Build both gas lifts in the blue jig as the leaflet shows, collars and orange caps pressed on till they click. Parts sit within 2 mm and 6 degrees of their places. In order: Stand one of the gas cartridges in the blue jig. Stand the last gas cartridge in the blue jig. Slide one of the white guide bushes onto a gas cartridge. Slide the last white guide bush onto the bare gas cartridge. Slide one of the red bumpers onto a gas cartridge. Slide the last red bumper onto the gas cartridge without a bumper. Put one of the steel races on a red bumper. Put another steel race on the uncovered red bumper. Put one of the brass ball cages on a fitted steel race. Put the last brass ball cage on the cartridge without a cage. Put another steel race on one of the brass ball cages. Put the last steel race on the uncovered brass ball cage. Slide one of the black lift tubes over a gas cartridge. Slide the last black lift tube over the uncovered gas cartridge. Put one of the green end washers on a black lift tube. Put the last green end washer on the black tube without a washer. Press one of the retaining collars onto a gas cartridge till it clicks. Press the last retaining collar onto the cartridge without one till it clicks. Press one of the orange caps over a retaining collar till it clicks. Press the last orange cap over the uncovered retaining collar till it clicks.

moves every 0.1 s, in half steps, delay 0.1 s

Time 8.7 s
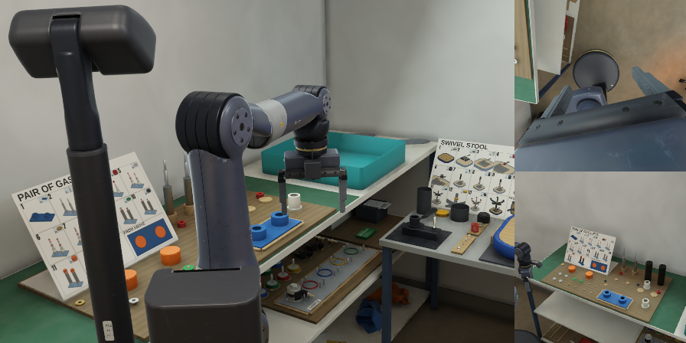C518 R522623542500600500600500496110e479554470

hold
R500496500
R500486500e500486500
R500470500e500468500
R502458499e500458500
R502450499e500458500
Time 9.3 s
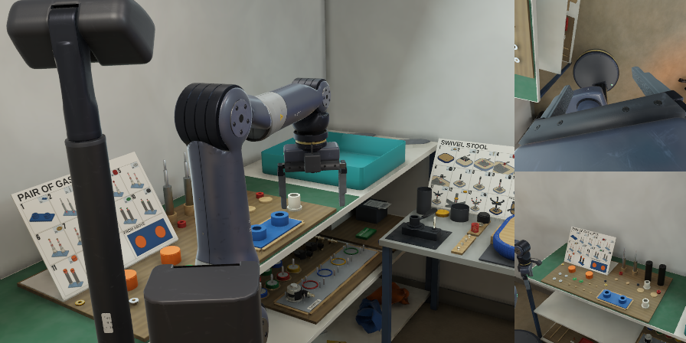C518 R522617542500600500600500496110e479549470

R500450500e500458500
R500452500e500458500
R500456500e500458500
R502458499e500458500
R500462500e500458500
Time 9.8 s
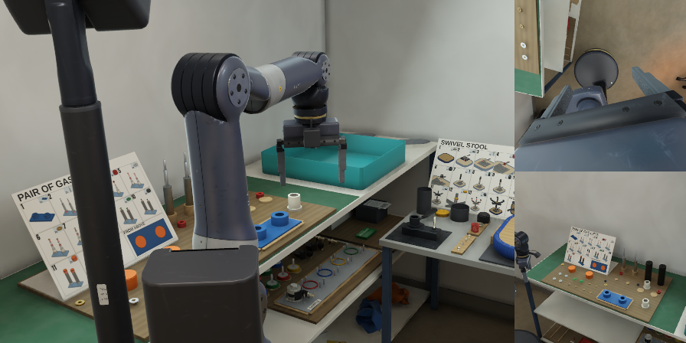C518 R522604542500600500600500496110e479537470

R500460500e500458500
R500456500e500458500
R502458499e500458500
R502462499e500458500
R500470500e500458500
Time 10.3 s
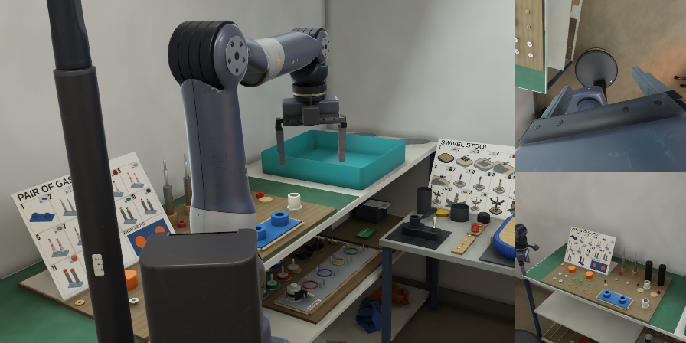C518 R522593542500600500600500496110e479526470

R500480500e501470502
hold
hold
hold
hold
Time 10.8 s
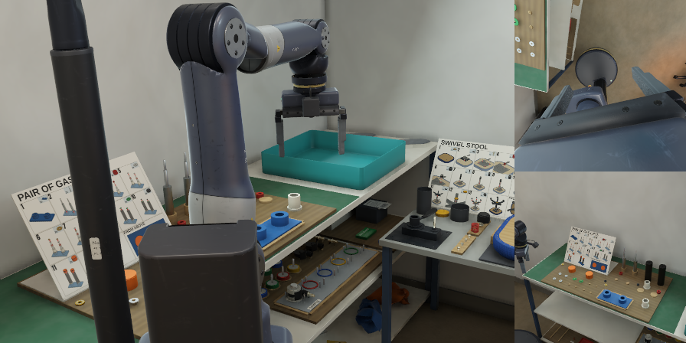C518 R522591542500600500600500496110e479522470

hold
B502498502
B505493507
B509487513
B512481518
B516476523
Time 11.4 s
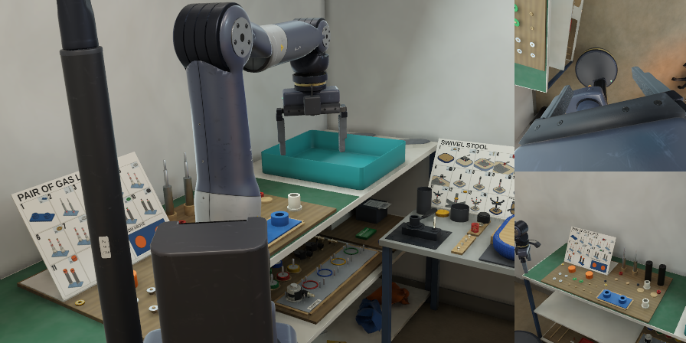C518 R524590547500600500600500499110e484522473

B520471528
B523466533
B526462538
B530458542
B533454545
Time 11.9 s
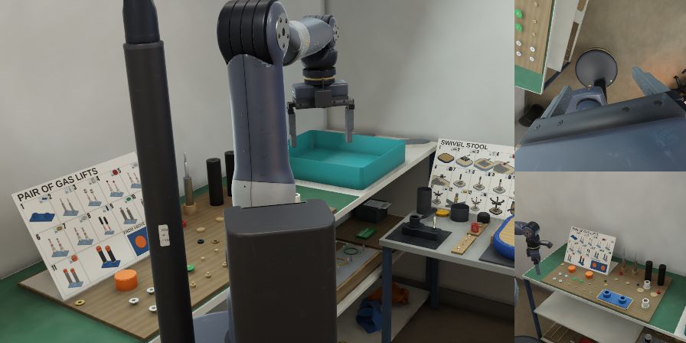C518 R530590565500600500599500512110e500522487

B535450549
B537448552
B539446554
B540444556
B542442558
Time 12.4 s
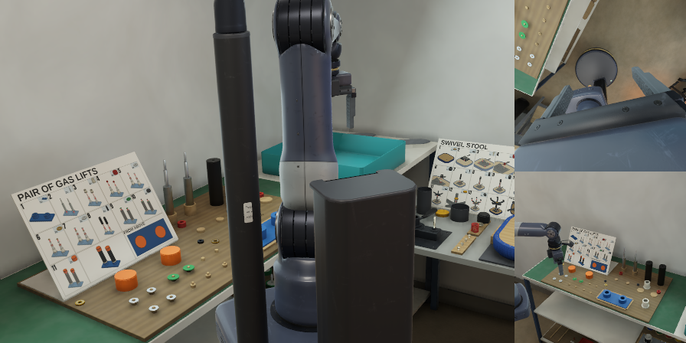C518 R536590594500600500595500531110e521522511

R500500500 B543441559
B543441558
B543441558
B543441559
B541443558
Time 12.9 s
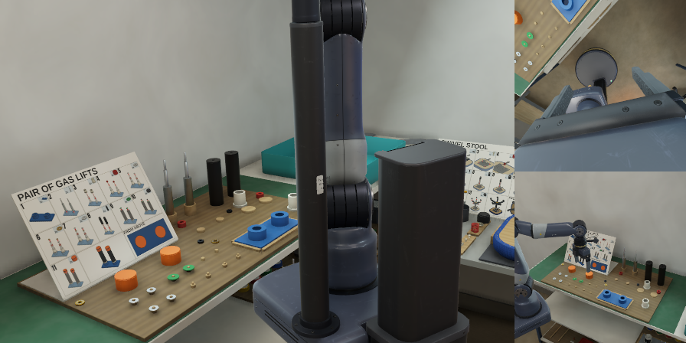C518 R535591628500600500586500551110e538522544

B540444556
B539446554
B537449551
B535451549
B531455544
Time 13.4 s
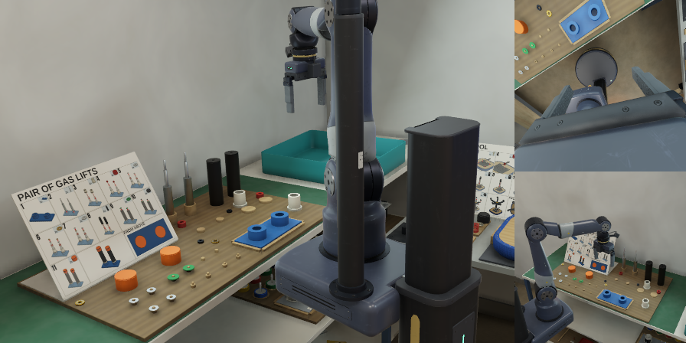C518 R527591657500600500574500567110e548522575

B529458541
B526463536
B523467532
B519472527
B515477523
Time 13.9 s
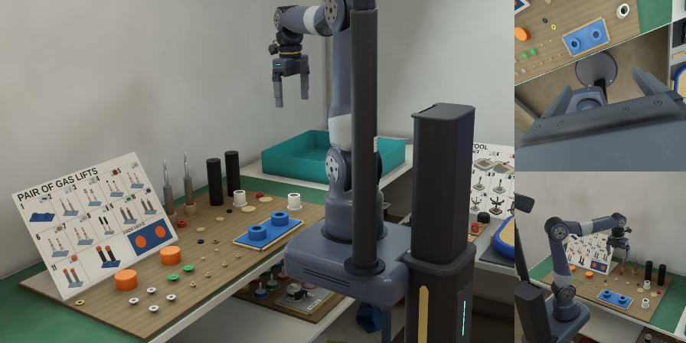C518 R519591675500600500564500577110e550522597

B512483518
B508489511
B504494506
hold
hold
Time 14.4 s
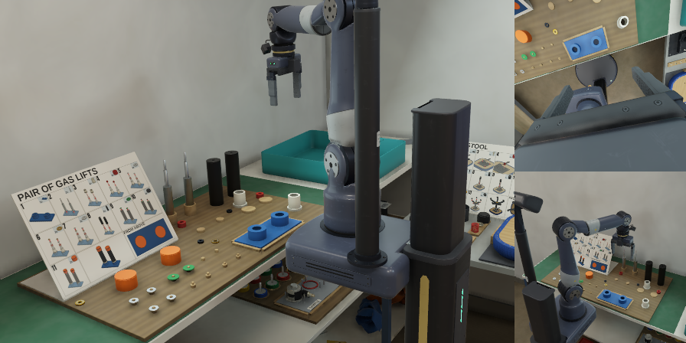C518 R516591680500600500561500579110e550522603

hold
hold
hold
R474506507501498502500
R444514515501496502500
R413526523501494502500
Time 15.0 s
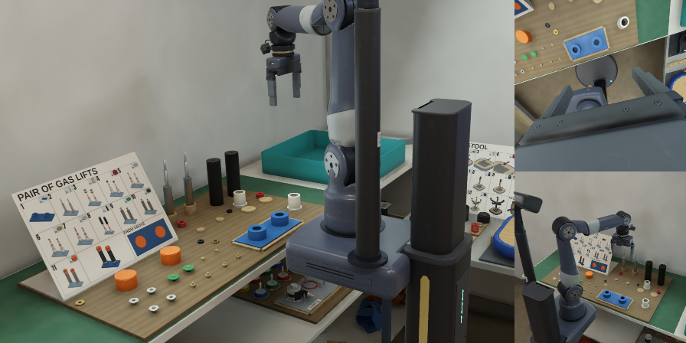C518 R512591680499600501560500580110e549522606

R393532527503492503460
R381538528502490506460
R381542528502488506460
R382546529502488506460
R382550529504490505460
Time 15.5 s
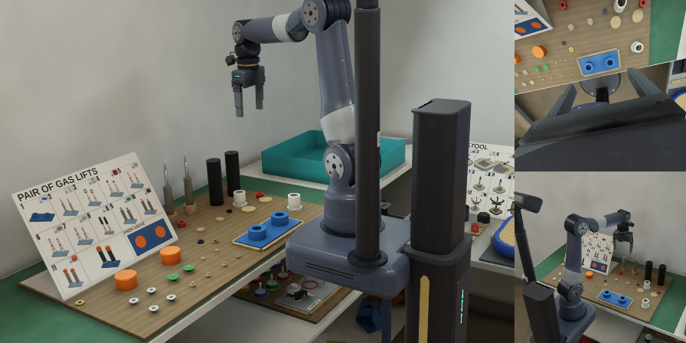C518 R483601687496600502553500585087e534527622

R385552529505490506460
R383554528504490507460
R386556528502490506464
R386558528502490506500
R388560527502490506500
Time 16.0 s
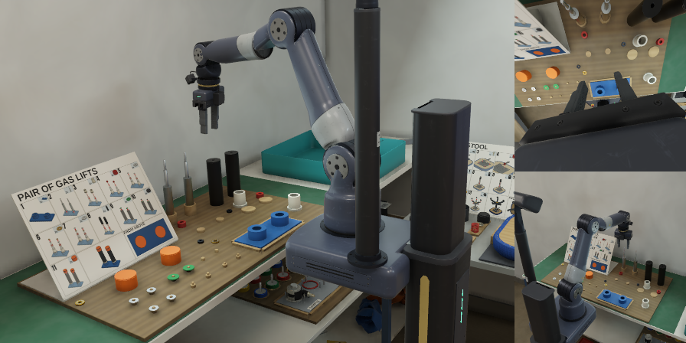C518 R451616695492600504545500589042e513539636

R389560528502490506500
R402554525502492506500
R415548521502494506500
R439534516502496506500
R461522510503496503500
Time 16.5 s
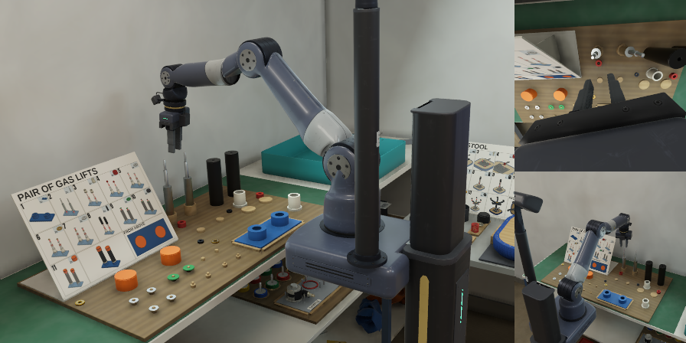C518 R425631701488599505539500592028e495557646

R483508505501498502500
hold
hold
hold
hold
hold
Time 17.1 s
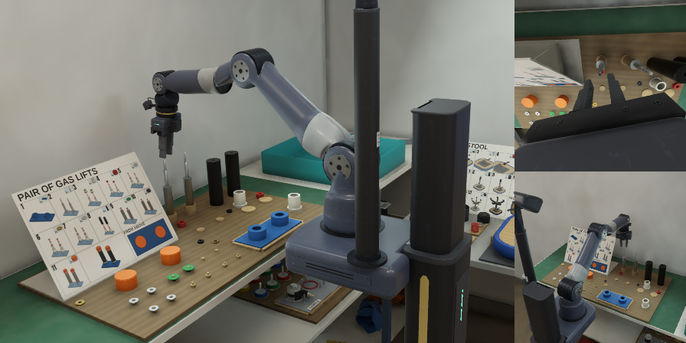C518 R421633702487599505537500593028e493560646

R504498499
R506496500
hold
R503498500
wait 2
R500524500
R496552501
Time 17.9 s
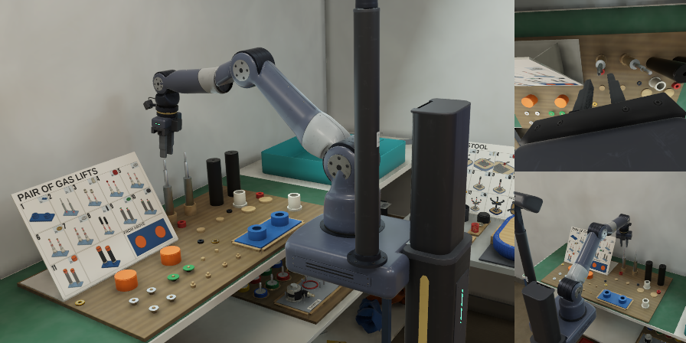C518 R421633702487599505537500593028e493560647

R493572501
R491574502
R494568502
R496558501
R497540503
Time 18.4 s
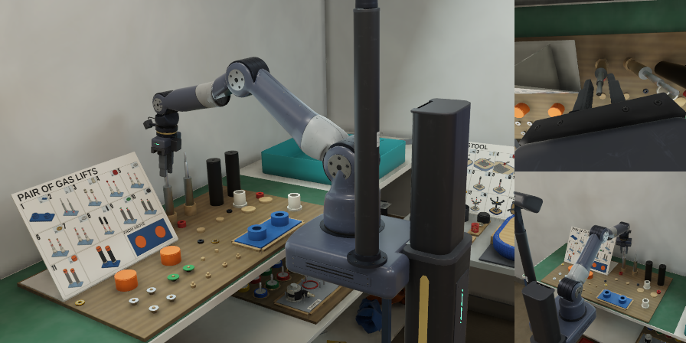C518 R419652703487599505538500593028e489568649

R498524501501500502472
R500510500
hold
hold
hold
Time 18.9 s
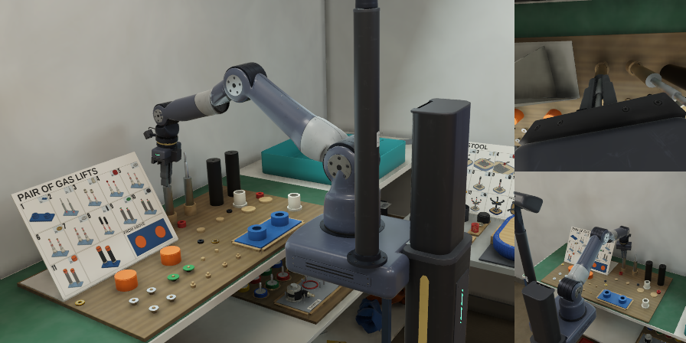C518 R418657703487599505537500593011e488569650

hold
R503494500
R503474500
R503452500
R507442496500500500500
R518446490
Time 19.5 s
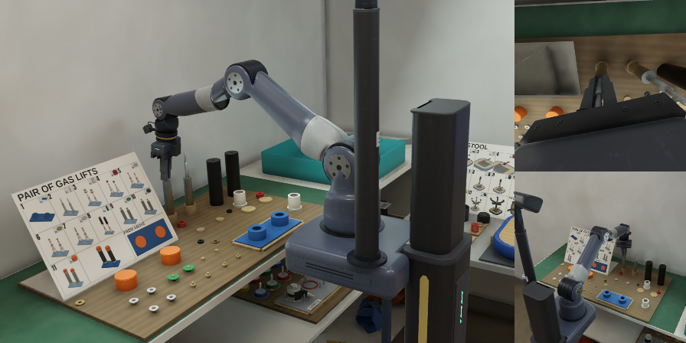C518 R419650703487599505537500593011e490566649

R543456473500504500500
R571464456500508500500
R593470442500510500500
R606472436499510498500
R611478432499512498500
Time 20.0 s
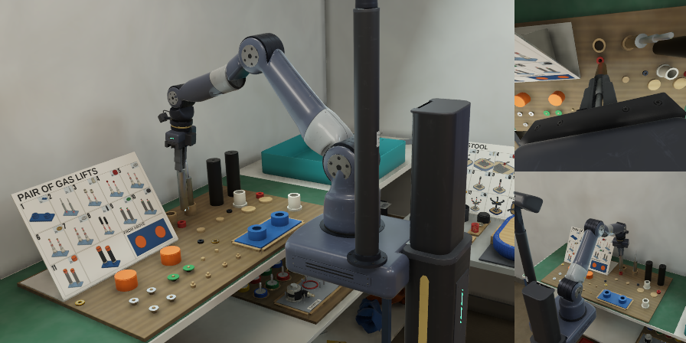C518 R438641691487599506544500590011e504545639

R612484431499512498500
R612490431499512498500
R612494431499512498500
R612498431500512500500
R611500432500512500500
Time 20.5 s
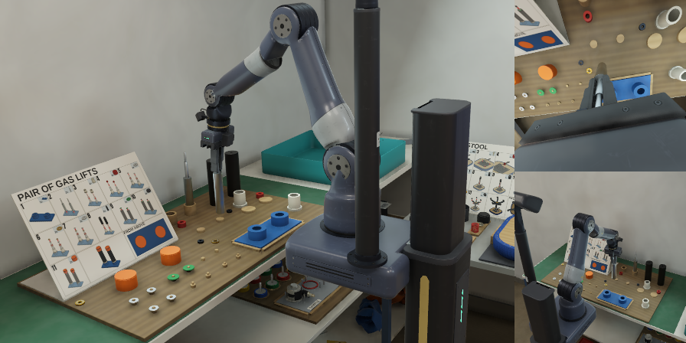C518 R468639672488599508554500584011e525529623

R602502437499510498500
R587502448499508498500
R565502462499506498500
R541500474499504498500
R519498488
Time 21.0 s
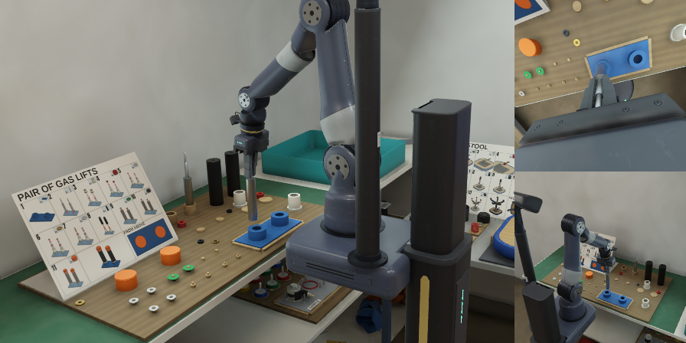C518 R488640660489599508560500580011e539524612

hold
hold
R500498500
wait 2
R500498500
hold
R500498500
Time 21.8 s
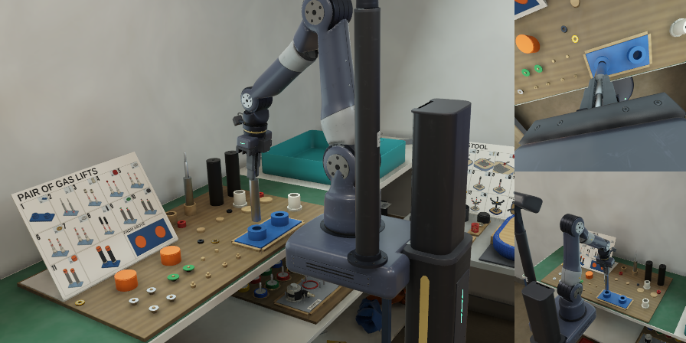C518 R489640659489599508560500580011e539524612

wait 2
R502514499
R503530497
R503530497
R502518499
R503512500
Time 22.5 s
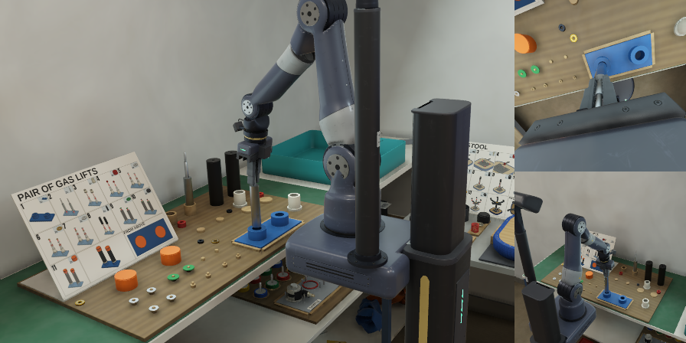C518 R489646659489599508560500580011e536525615

R503510500
hold
hold
hold
R502516499
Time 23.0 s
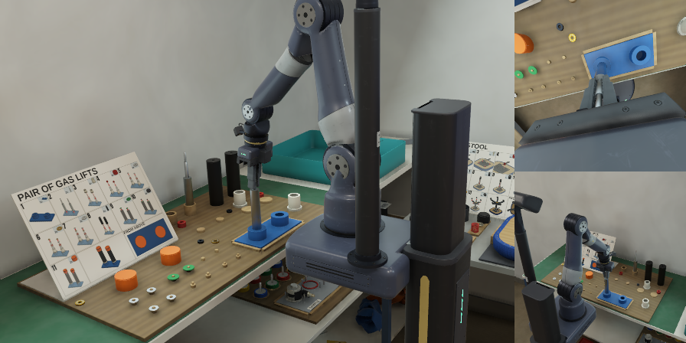C518 R489648659489599508560500580011e535525616

R502532499
R502538499
R502540499497500500500
R502536499
R502528499
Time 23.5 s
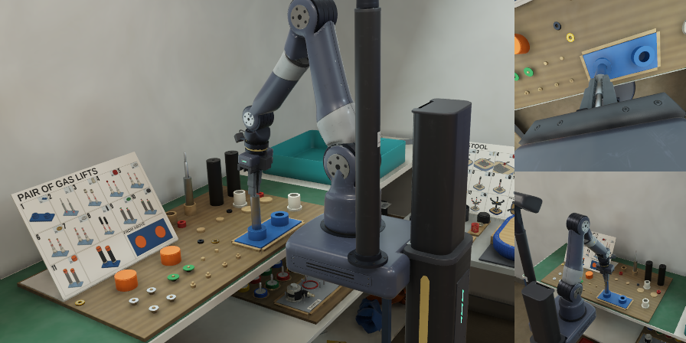C518 R489654659489599508560500580011e530527621

R503514497499500498500
R503506497499500498515
R503502497
hold
hold
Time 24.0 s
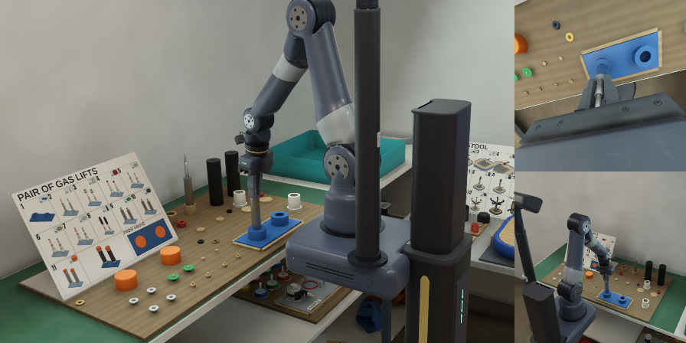C518 R489655659489599508560500580025e530527621

hold
hold
R491482508
R478464517
R454458535499502498500
R433460554497504497500
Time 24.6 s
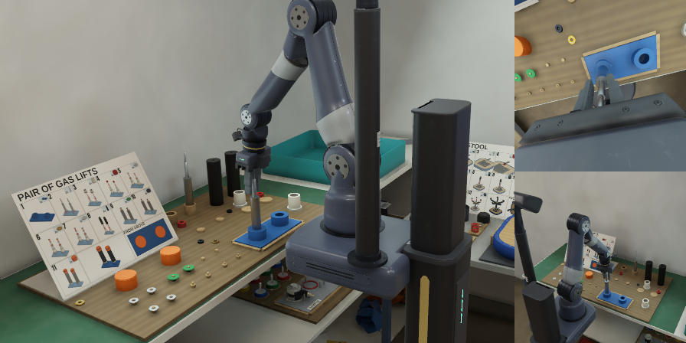C518 R485650662489599508560500580026e530527620

R418460567499506498500
R410456571500506500500
R406454572501506502500
R408452571503508503500
R418450561505510506500
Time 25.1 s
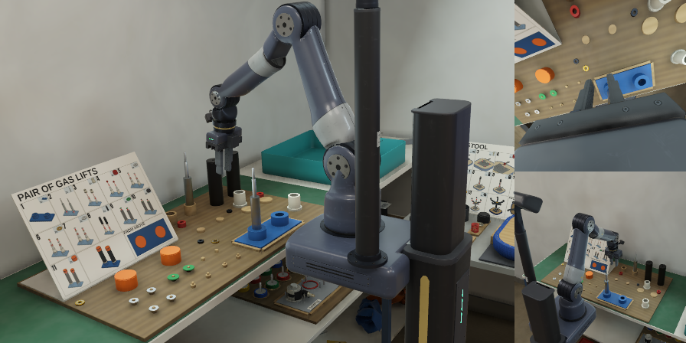C518 R462638680491599507564500577026e519533629

R430452554508510509500
R443462556509508511500
R450476565507504508500
R453492586503496503500
R457508602499490498500
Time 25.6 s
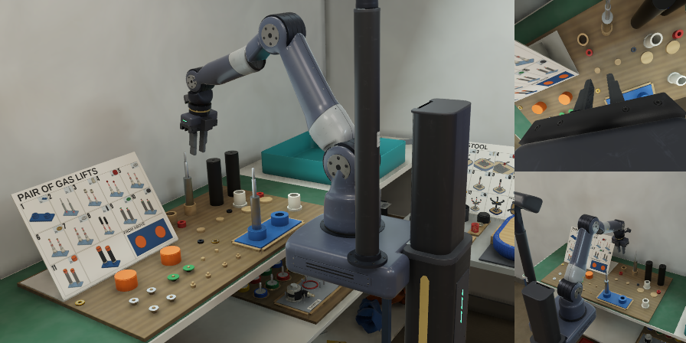C518 R444629696485598513569500573026e510541638

R464516601496488495500
R472518586496488495500
R482512561497490497500
R489508539497492497500
R496502520
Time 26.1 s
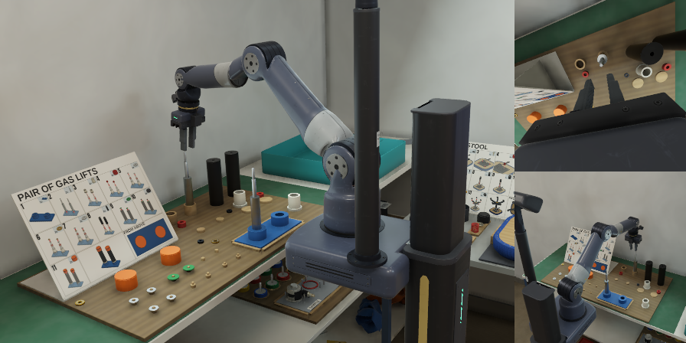C518 R436633718488599508561501579026e500560654

R500500506
hold
hold
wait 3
R502496499
hold
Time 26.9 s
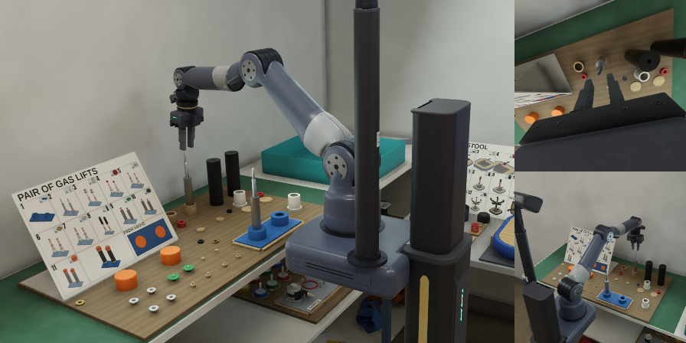C518 R435633720489599508560501580026e500561654

hold
hold
R498524501
R495552504
R494572505
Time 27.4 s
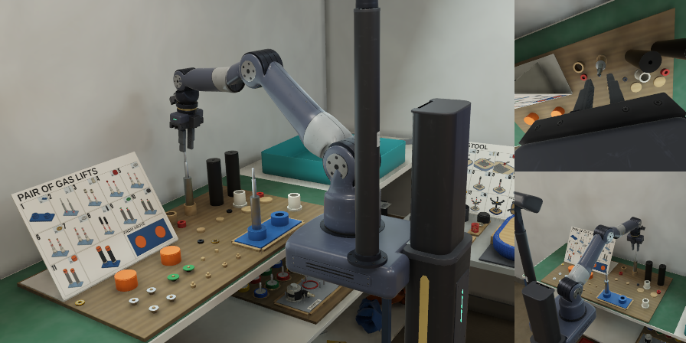C518 R435638721489599508560501580026e498563655

R494576505
R494568505
R495556504
R497540503
R498526501503500500474
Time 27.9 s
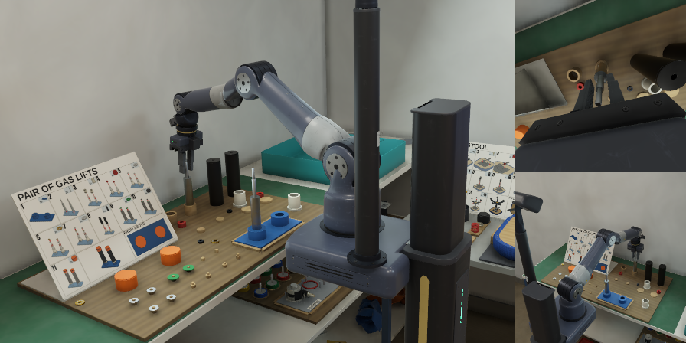C518 R433655722489599508560501580026e495571659

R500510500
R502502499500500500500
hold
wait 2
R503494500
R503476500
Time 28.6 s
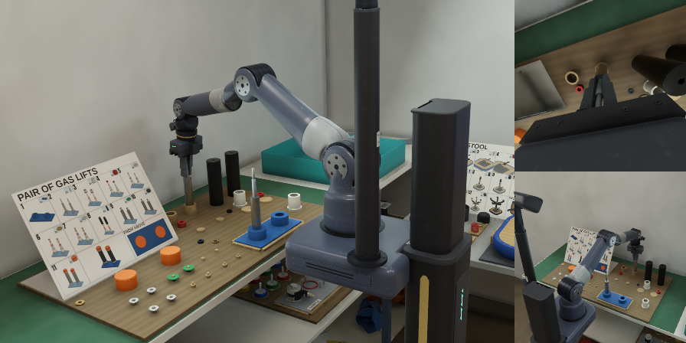C518 R433657722489599508560500580012e495572659

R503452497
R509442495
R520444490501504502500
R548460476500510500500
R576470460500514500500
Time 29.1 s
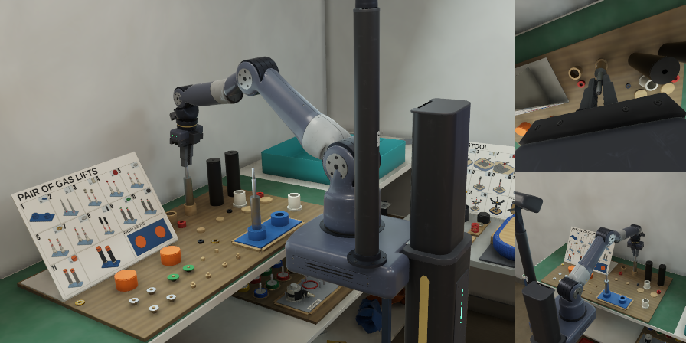C518 R436646721489599509562500578013e499562655

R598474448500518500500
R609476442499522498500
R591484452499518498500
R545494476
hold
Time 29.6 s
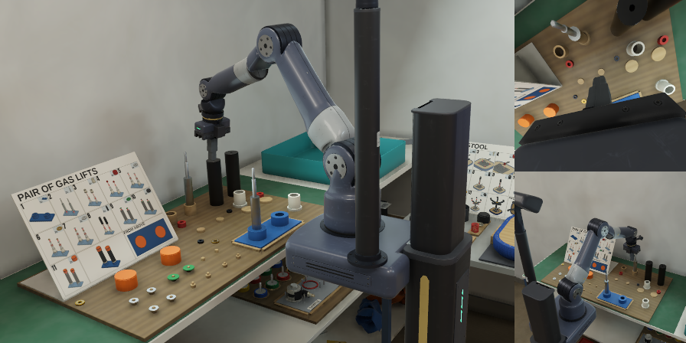C518 R459640708490599511573500568000e514543644

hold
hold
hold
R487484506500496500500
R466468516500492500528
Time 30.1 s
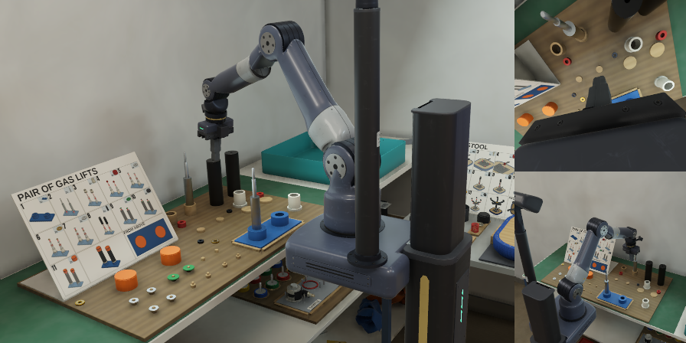C518 R459640709491599510573500568000e513544645

R444462528500488500500
R427464535500484500500
R425478536500484500500
R433492532500484500500
R452500524500488500500
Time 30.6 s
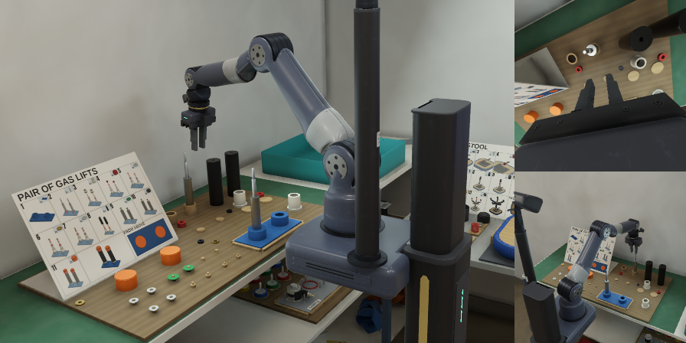C518 R442632717490599509564500577028e503556652

R468502515501492502500
R485500508
hold
hold
hold
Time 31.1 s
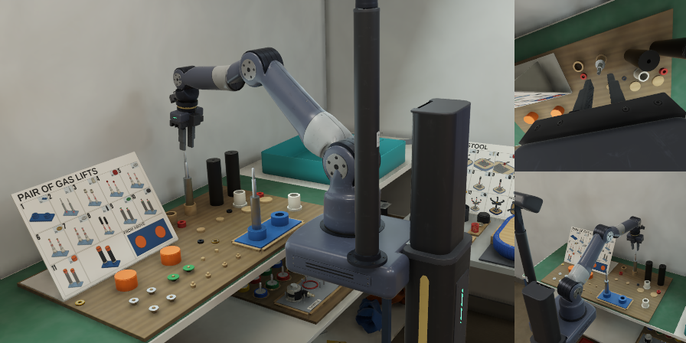C518 R436633720489599509560500580028e500560654

hold
hold
R503498500
hold
R503498500
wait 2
R498524501
R494552502
R493572504
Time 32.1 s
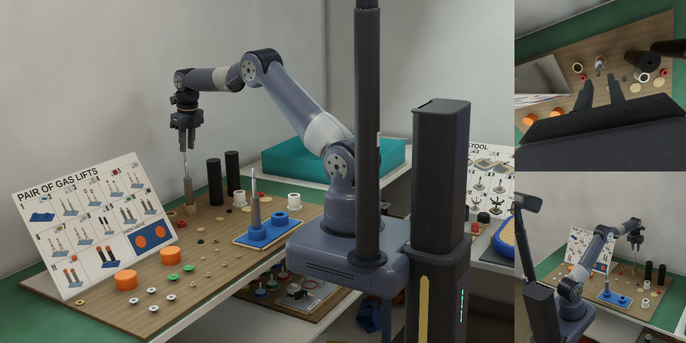C518 R435638720489599509560500580028e499563655

R493576504
R494568505
R495556504
R497540503
R498526501500500500472
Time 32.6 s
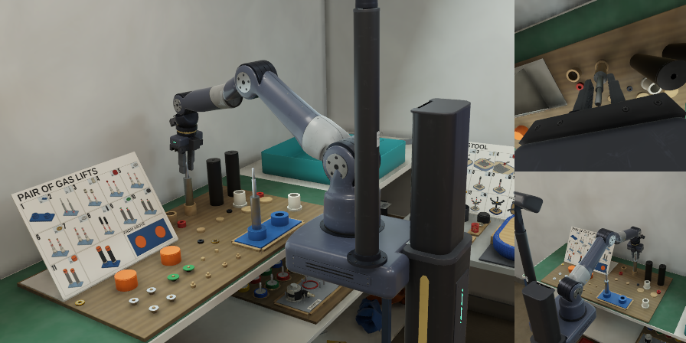C518 R433655722489599509560500580028e495570658

R500510500
R502502499
hold
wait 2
R503494500
R503476500
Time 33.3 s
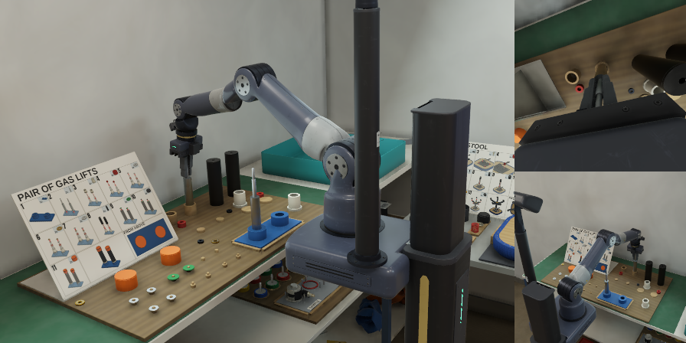C518 R433657722489599508560500580012e495571659

R504452499
R509442495500502500500
R520444490500504500500
R550456475499508498500
R576464460499514498500
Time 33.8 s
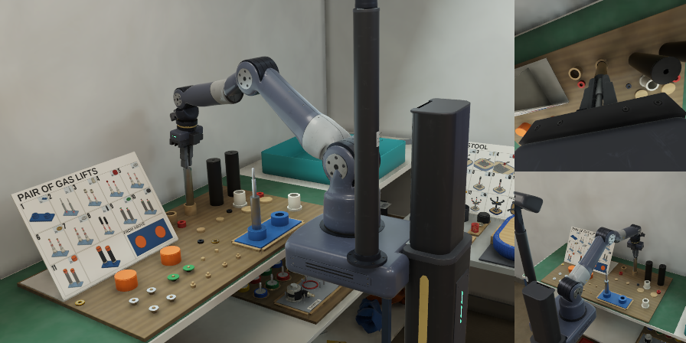C518 R436646720489599509562500578012e499561655

R598470448500518500500
R611472442500522500500
R616478441500524500500
R614486439499524498500
R616492438499524498500
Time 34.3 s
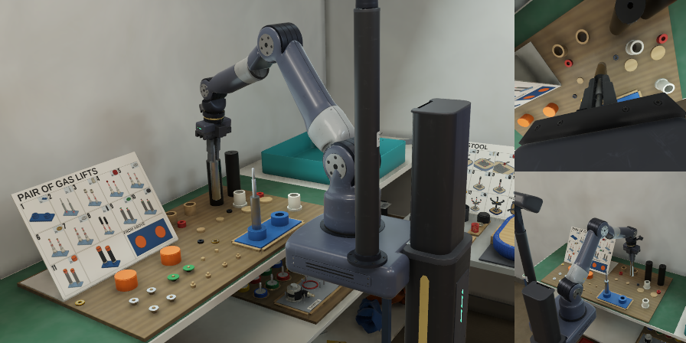C518 R463640706491599511576500565012e518539641

R616494438497524500500
R616496438500524500500
R616500438500524500500
R606502445499522498500
R592502454499518498500
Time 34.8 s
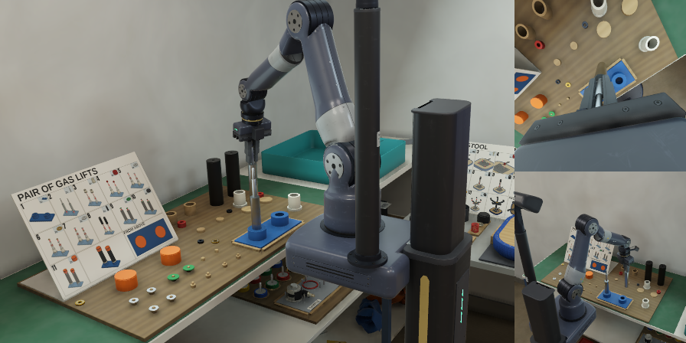C518 R494640690493599513588500547012e535527626

R566500466499512498500
R545500476499508498500
R522500489500504500500
hold
hold
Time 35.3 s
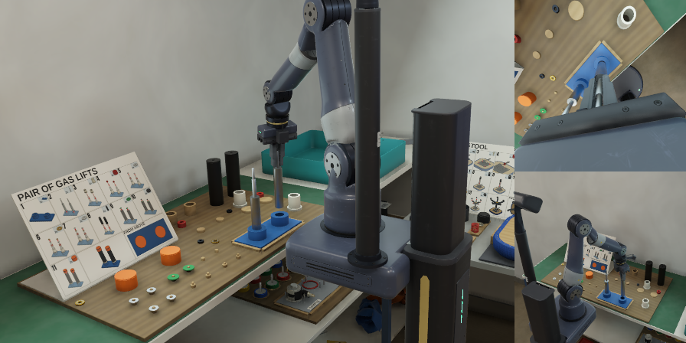C518 R508640683494599513592500539012e540525621

hold
hold
hold
R498498501
hold
hold
